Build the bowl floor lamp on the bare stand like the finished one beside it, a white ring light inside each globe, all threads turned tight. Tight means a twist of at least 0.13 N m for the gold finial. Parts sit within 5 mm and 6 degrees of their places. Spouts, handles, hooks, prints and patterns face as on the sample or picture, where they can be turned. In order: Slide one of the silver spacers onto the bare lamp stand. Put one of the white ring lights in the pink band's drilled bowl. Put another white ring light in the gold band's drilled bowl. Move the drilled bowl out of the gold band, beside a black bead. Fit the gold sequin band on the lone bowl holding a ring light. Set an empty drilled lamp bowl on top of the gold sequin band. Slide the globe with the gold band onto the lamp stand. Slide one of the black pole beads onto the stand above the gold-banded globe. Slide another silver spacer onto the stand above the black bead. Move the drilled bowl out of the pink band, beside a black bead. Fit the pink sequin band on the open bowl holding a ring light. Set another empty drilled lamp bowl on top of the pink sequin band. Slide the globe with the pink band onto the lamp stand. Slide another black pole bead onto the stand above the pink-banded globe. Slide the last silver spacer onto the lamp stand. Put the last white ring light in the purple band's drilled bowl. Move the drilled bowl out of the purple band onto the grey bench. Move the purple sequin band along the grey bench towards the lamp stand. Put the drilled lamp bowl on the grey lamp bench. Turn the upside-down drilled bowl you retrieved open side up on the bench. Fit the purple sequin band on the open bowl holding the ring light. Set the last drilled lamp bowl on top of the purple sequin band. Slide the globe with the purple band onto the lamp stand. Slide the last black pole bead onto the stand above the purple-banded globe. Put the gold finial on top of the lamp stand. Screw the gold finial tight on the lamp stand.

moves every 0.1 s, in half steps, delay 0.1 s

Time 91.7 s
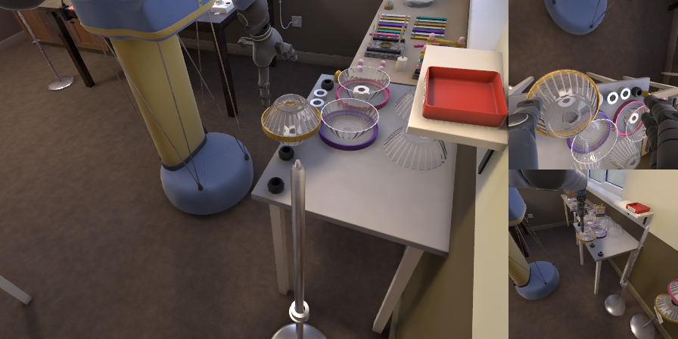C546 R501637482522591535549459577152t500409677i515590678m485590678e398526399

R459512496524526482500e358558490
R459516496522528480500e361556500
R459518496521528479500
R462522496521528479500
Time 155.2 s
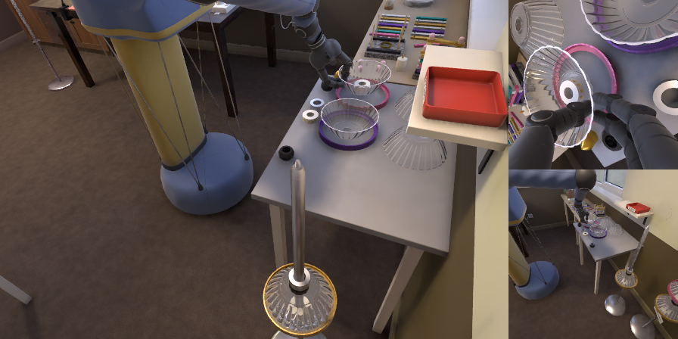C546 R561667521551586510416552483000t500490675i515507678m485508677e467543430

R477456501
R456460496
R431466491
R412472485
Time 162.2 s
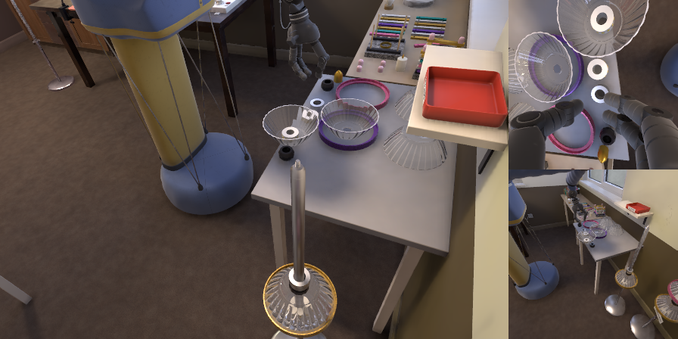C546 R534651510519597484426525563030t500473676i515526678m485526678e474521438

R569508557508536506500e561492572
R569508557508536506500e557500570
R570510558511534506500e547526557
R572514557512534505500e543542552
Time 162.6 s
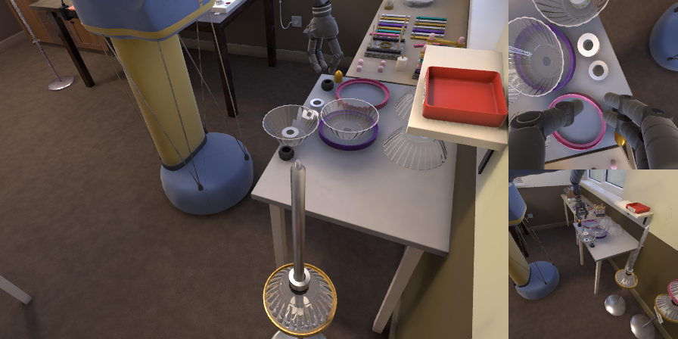C546 R549653522509599486445517582030t500473676i515526678m485526678e487520454

R576518559511536504500e543546555
R577522563510536502500e546552564
R577528563510532502500e541554562
R573534558510528502500
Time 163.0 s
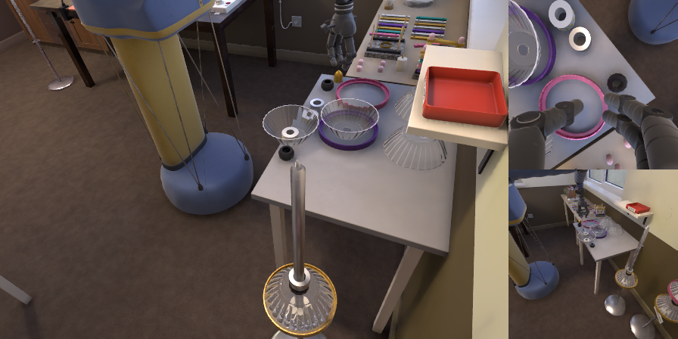C546 R565657534502600493468507595030t500473676i515526678m485526678e497529467

R559538549507524499500
R544540538506518498500
R528536523504512499500
R515526514503506497500
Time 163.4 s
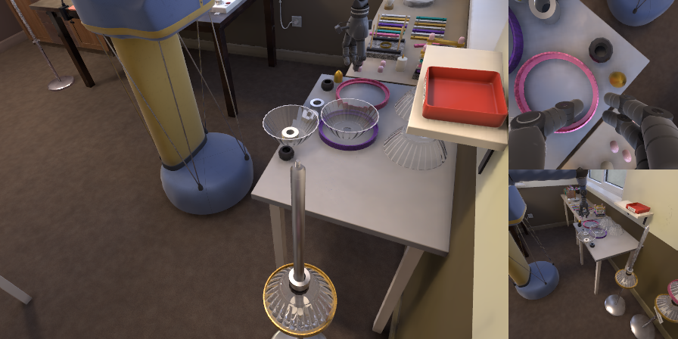C546 R578666545499600499486501599030t500473676i515526678m485526678e504540478

R505514506
hold
R499498501500500500500
hold
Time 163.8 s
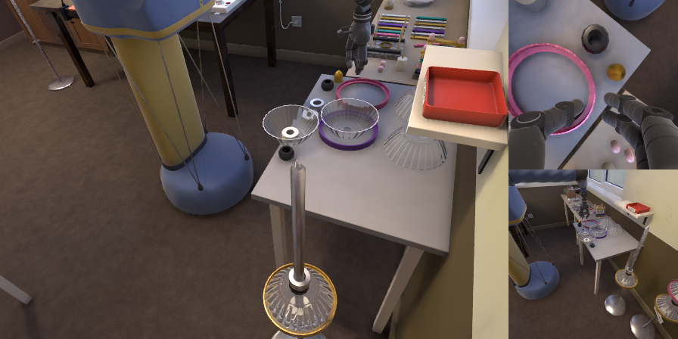C546 R580670546500600500489500599030t500473676i515526678m485526678e504543480

hold
R500508503
R499518501
R499534501
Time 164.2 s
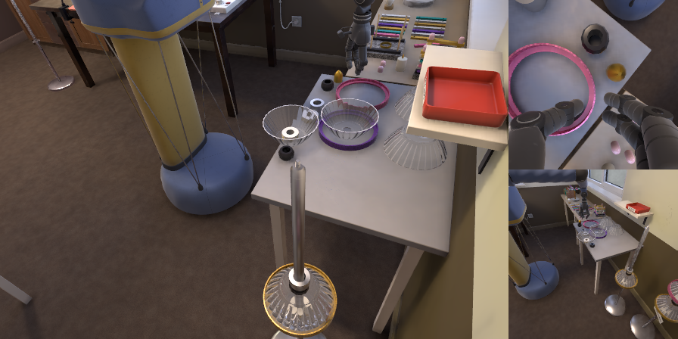C546 R580671546500600500489500599030t500473676i515526678m485526678e504544480

R499544501
R499544501
R500534500e504524510
R499526501e502516509
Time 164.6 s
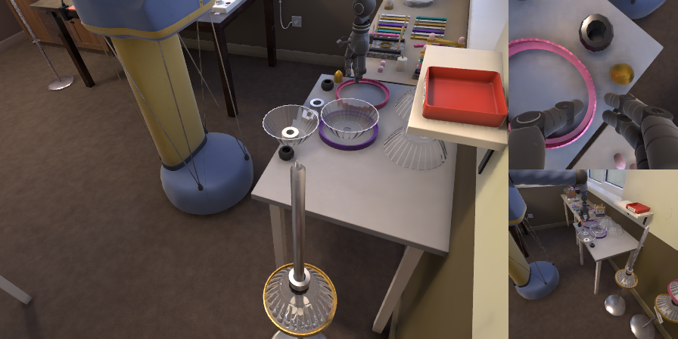C546 R580680546499600500489500599030t500473676i515526678m485526678e505550482

R499520501
R499510501
hold
hold
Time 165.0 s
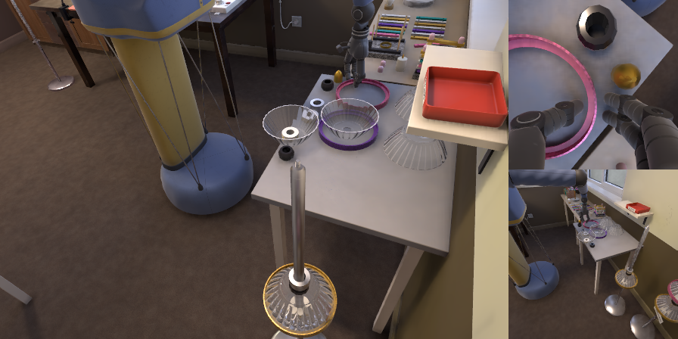C546 R580684546500600500489500599030t500473676i515526678m485526678e505552483

R499498501t500504500i500495500m500495500
hold
Rt500504500m500495500
Rt500504500i500495500m500495500
Rt500504500i500495500m500495500
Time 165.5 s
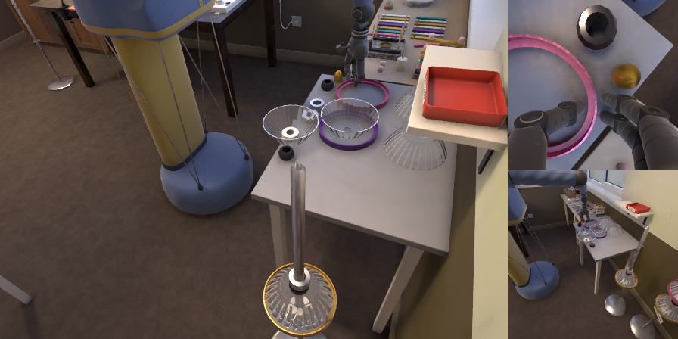C546 R580684546500600500489500599021t500477676i515521678m485521678e505552483

Rt500504500m500495500
Rt500504500i500495500m500495500
Rt500504500i500495500m500495500
Rt500504500i500495500m500495500
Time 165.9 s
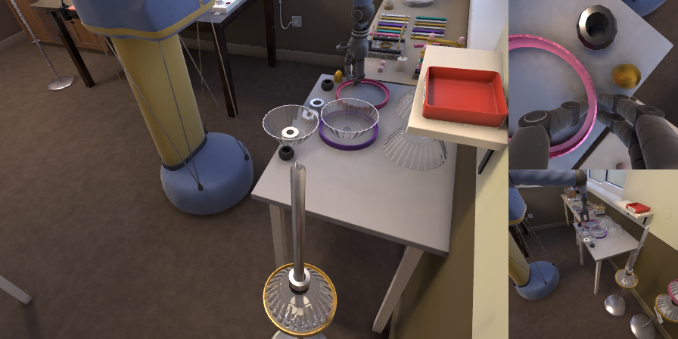C546 R580684546500600500489500599011t500482676i515516678m485515678e505552483

Rt500499500i500495500m500499500
Rt500507497i500495498m500494497
Rt500518492i500487494m500486494
Rt500528486i500481490m500479490
Ri500480490m500479490
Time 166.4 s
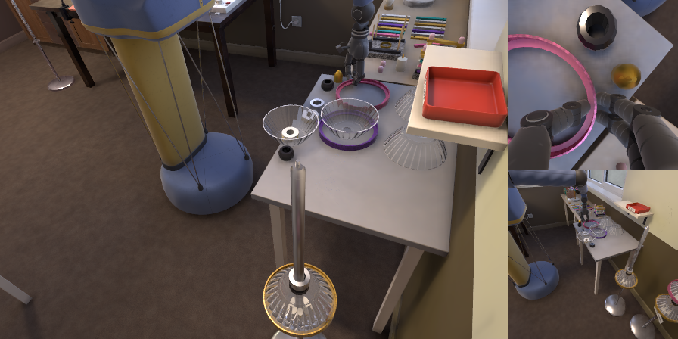C546 R580684546500600500489500599005t500485675i515512678m485512678e505552483

Ri500479490m500478490
Rt500523488
hold
hold
hold
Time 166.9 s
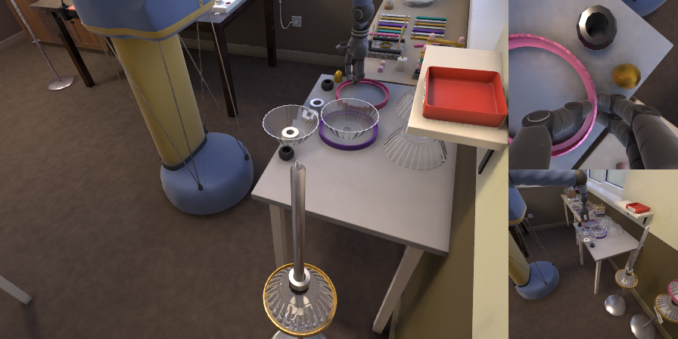C546 R580684546500600500489500599003t500487675i515512678m485512678e505552483

hold
R499500501
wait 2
R500498503497500500500
R500492503492500499500
R500480506485500498500
R498472507478502496500
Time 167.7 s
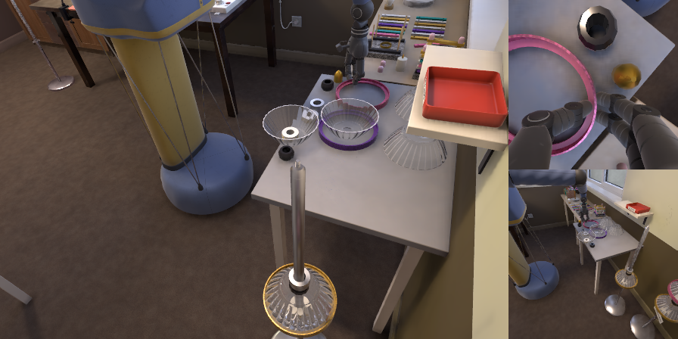C546 R580683546500600495489505599002t500487675i515512678m485512678e506551485

R498470510479500497500
R500466506483500499500e514470543
R500452503
R497436503
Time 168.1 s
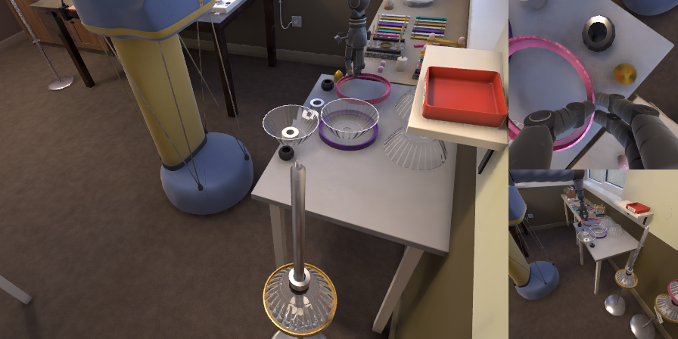C546 R580676546502598482489518598000t500491673i515510677m485510677e509545493

R493414501e500418506
R489398502e498390513
R483388502e490384506
R472394498499500501500e482406492
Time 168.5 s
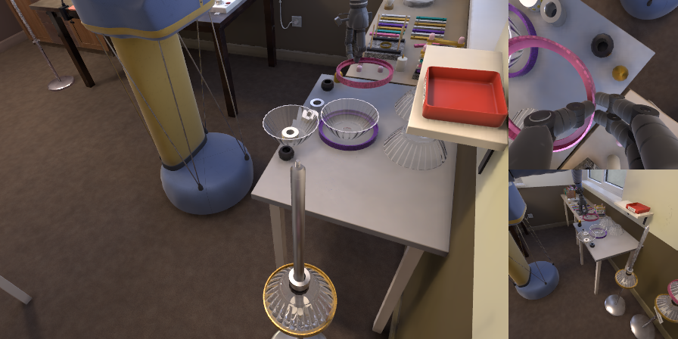C546 R579658547503598482489519598000t500491673i515510677m485510677e509528494

R460404488e475400487
R446420478e468408472
R431444467e463438450
R418468458e462466432
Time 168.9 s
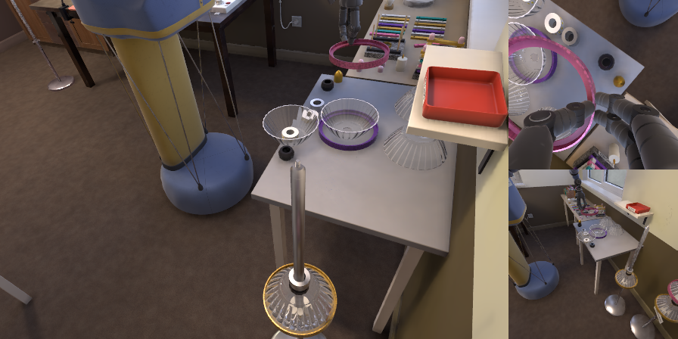C546 R569639543503598481489519598000t500491673i515510677m485510677e503506490

R412490449e461486422
R409506442e460496421
R410520441e461502425
R415526439
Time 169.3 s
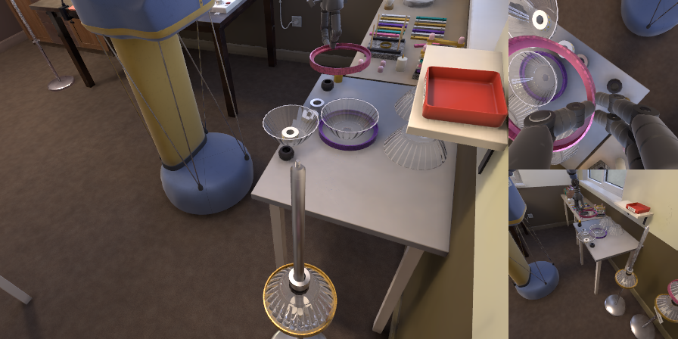C546 R551638532503598481489519598000t500491673i515510677m485510677e494500474

R417528440
R418530437
R418532434e453514429
R418532434e450530422
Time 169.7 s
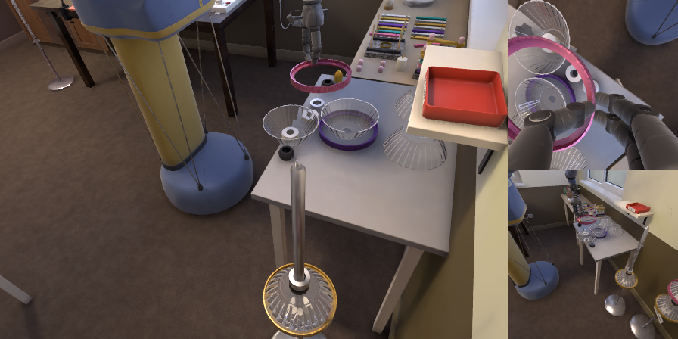C546 R533645518503598481489519598000t500491673i515510677m485510677e485502458

R421530434
R423530434
R429526437
R437522446
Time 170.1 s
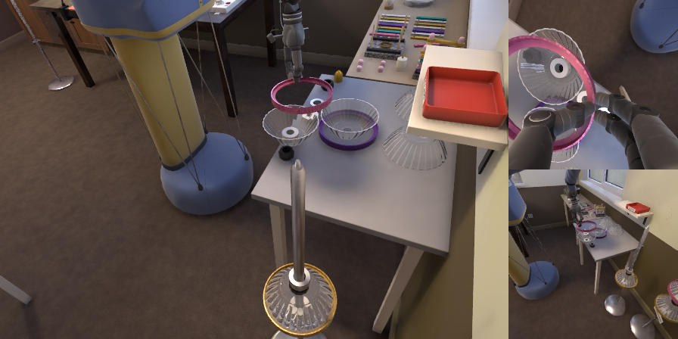C546 R516652503502598481489519598000t500491673i515510677m485510677e474507442

R453516462
R472510477e475506474
R488502492e489500491
R497498500
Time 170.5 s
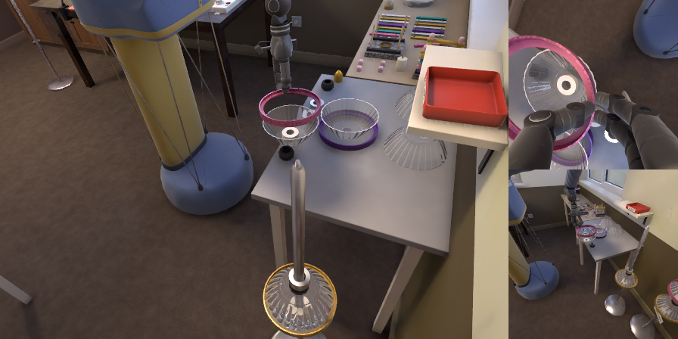C546 R508655495502598482489519598000t500491673i515510677m485510677e465510433

hold
hold
R499496499503500500500
R499496496508500501500
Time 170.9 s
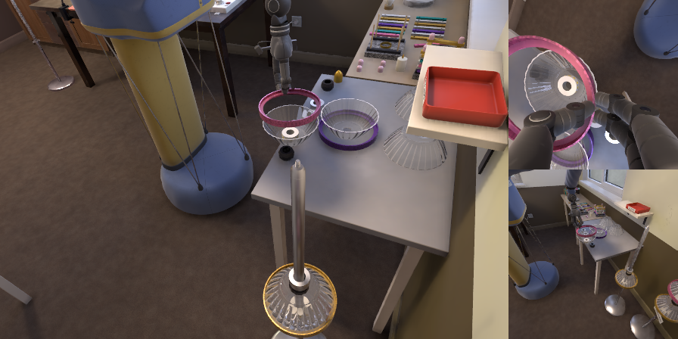C546 R508655495502598481489519598000t500491673i515510677m485510677e465510433

R499494490517500501500
R501492486525500502500
R501490483528500502500
R502490485525500502500
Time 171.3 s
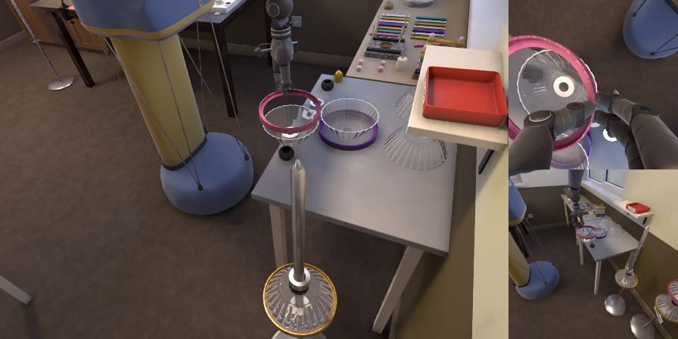C546 R508654493501600495489505599000t500491673i515510677m485510677e454512424

R502500490517500501500
R501510499508500501500
R501516504503500500500
R499516511e506512500
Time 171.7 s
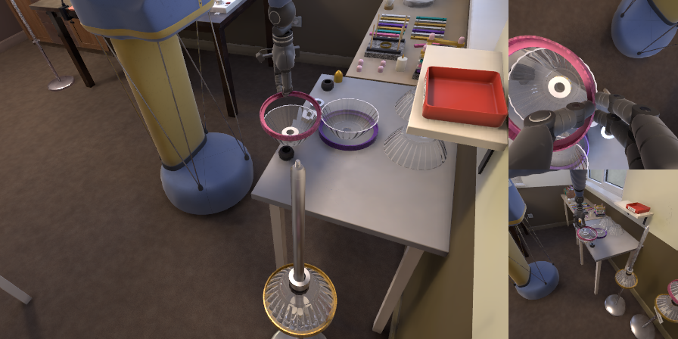C546 R508656491500600506489494599000t500491673i515510677m485510677e444516417

R496512517499500499500e511506506
R496508520496500498500e516506510
R496512517492500499500e529508515
R499518514486500499500
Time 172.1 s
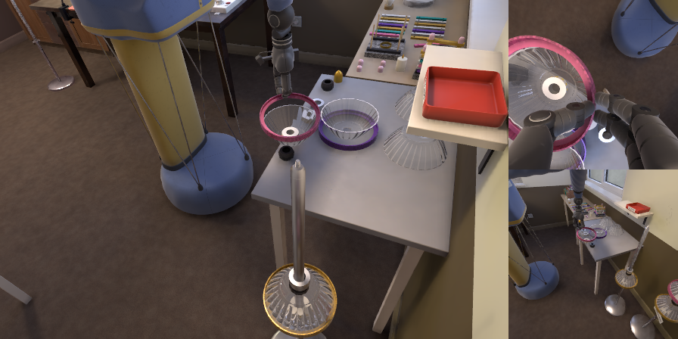C546 R508659494500600505489495599000t500491673i515510677m485510677e447517418

R501524513485500498500
R499526511485500498500
R499522508485500498500
R498518507485500498500
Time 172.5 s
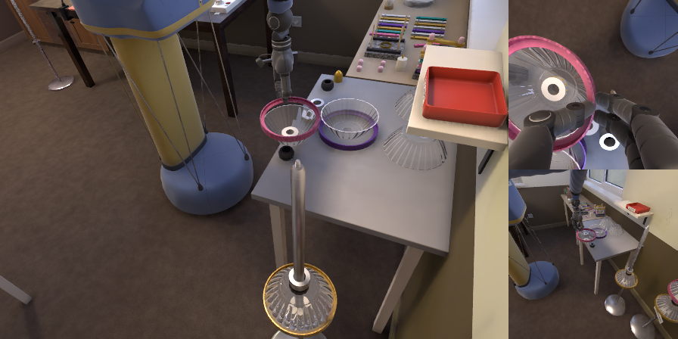C546 R508664495501600494489506599000t500491673i515510677m485510677e456519424

R498514504489500499500
R498510504492500499500t500515493i500485493m500485493
Rt500505498i500495498m500495498
Rt500499500i500501500m500501500
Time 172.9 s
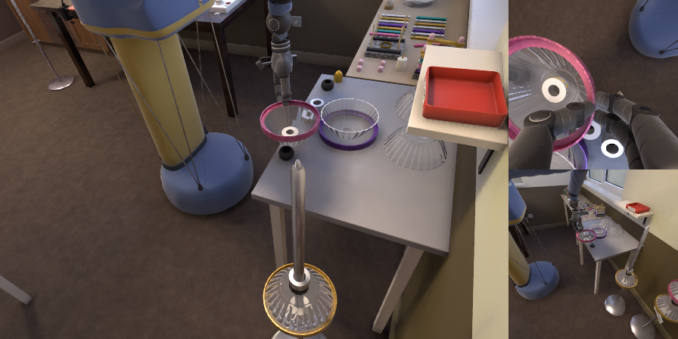C546 R508668496502599487489513599000t500491673i515510677m485510677e463521429

Rt500498500i500502500m500502500
Rt500497500i500503500m500503500
Rt500496500i500504500m500504500
Rt500486502i500511500m500512500
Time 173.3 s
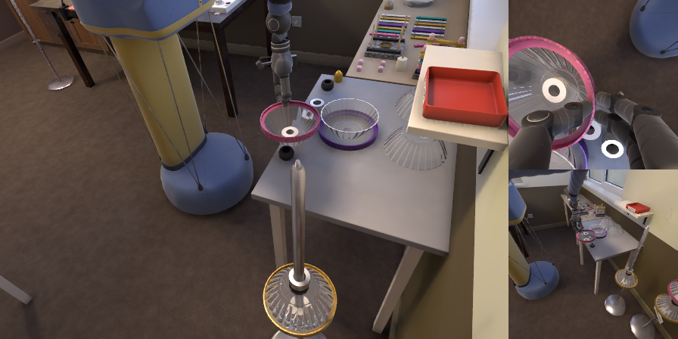C546 R508668495502599487489513598003t500488674i515513678m485513678e464521429

Rt500488502
Rt500491502i500508500
Rt500496501
Rt500498501
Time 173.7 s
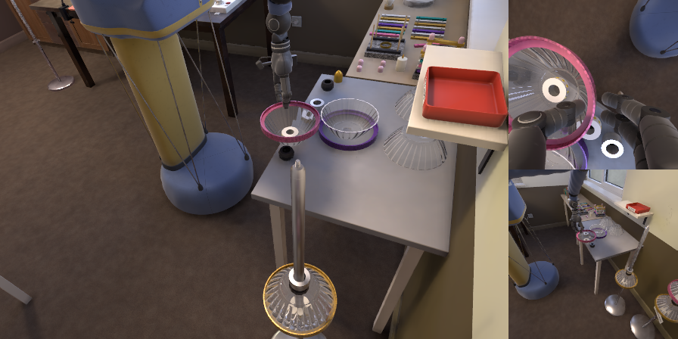C546 R508668496502599487489513598026t500475676i515523678m485524678e464521429

R500496503i500501500
R500494503
R500494503
R500494503
R500494503
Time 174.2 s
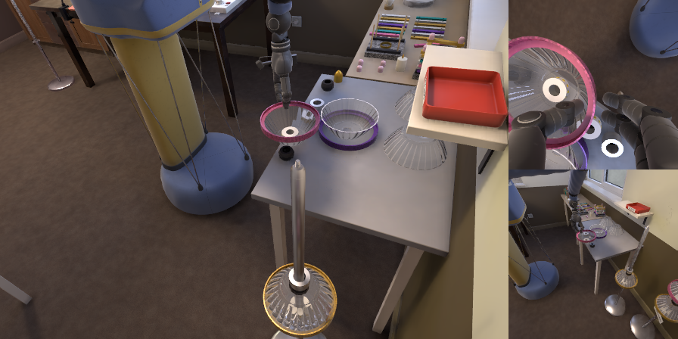C546 R508667496502599487489513598027t500474676i515524678m485524678e464520429

R499494501
R499494501
R500492503
hold
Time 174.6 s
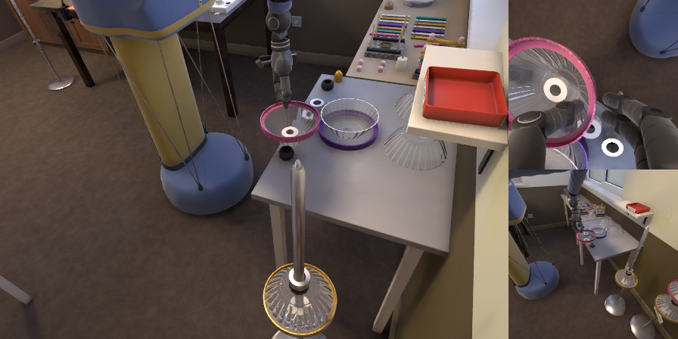C546 R508666495502599487489513599028t500474676i515524678m485524678e463520429

hold
hold
R500484503e497488503
R500470503t500495500i500505500m500505500
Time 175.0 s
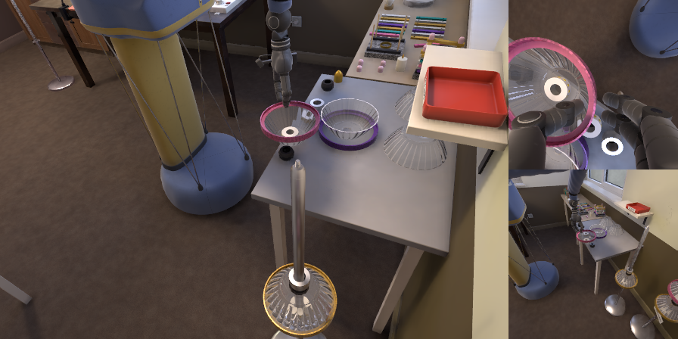C546 R508666496502599487489513598028t500474676i515524678m485524678e463519429

R500460503t500489500i500511500m500512500
R503456503m500511500
R515456502
R531460505501502499500
